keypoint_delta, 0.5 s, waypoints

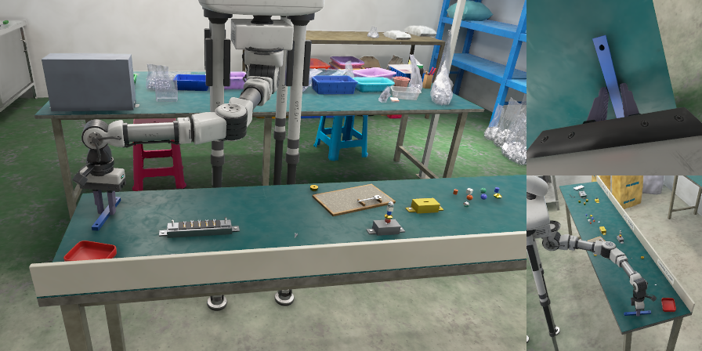R -417 634 1034, 0 100 -1, -100 0 7, 23. Base. Camera 1502, 2 44 90, 100 -4 0

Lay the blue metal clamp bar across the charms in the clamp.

R505479499489500500511500500
